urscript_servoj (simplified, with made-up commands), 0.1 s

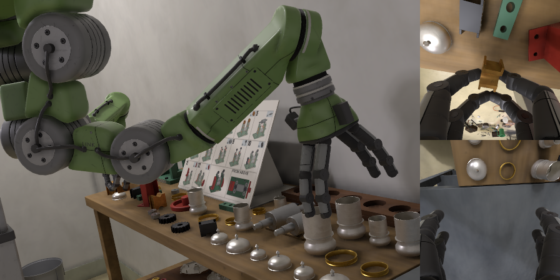R joints 45 -23 88 60 119 149 74, 380 -499 184, 14 -15 -98, 99 1 14, 126, tips 18 -74 147, 18 74 147, -18 74 147, -18 -74 147. L joints 45 -9 80 29 52 -147 113, 346 498 62, -23 -7 -97, 19 -98 2, 19, tips 18 17 145, 18 -18 145, -18 -4 145, -18 5 145. Torso joints 710. Base. Camera -186 -1103 430, 48 86 -16, 85 -50 -17
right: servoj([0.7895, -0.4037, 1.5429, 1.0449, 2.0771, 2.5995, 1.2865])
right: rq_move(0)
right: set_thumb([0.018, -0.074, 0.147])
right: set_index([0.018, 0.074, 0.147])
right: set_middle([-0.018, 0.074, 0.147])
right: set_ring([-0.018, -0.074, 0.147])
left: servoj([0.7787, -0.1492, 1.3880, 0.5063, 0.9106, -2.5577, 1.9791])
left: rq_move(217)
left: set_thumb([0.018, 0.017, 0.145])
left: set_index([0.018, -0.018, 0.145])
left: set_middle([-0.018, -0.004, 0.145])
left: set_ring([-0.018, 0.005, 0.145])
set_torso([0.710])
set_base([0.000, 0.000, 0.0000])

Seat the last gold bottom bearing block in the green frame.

right: servoj([0.7899, -0.4032, 1.5533, 1.0370, 2.0710, 2.6070, 1.2799])
left: servoj([0.7788, -0.1490, 1.3254, 0.5375, 0.8501, -2.4780, 1.9202])
left: rq_move(247)
left: set_thumb([0.019, -0.016, 0.126])
left: set_index([0.019, 0.028, 0.113])
left: set_middle([-0.018, 0.038, 0.109])
left: set_ring([-0.018, -0.037, 0.110])
set_torso([0.707])
set_base([0.000, 0.000, -0.0002])
